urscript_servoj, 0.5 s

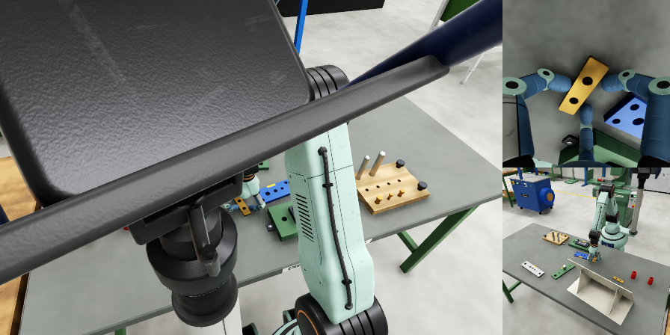R joints -3 19 118 -1 31 85, 398 26 0, 1 0 -100, 17 -99 0, 41, tips 0 -29 132, 25 14 132, -24 14 132. Torso joints 175. Base. Camera -119 211 759, 64 -25 -73, -33 -94 3
servoj([-0.0603, 0.3361, 2.0609, -0.0178, 0.5482, 1.4753])
rq_move(182)
set_thumb([0.000, -0.029, 0.132])
set_index([0.025, 0.014, 0.132])
set_middle([-0.024, 0.014, 0.132])
set_torso([0.175])
set_base([0.000, 0.000, 0.0000])

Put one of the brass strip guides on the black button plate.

servoj([-0.0605, 0.3353, 2.0615, -0.0179, 0.5474, 1.4755])
rq_move(195)
set_thumb([0.000, -0.028, 0.132])
set_index([0.018, 0.010, 0.133])
set_middle([-0.022, 0.013, 0.133])
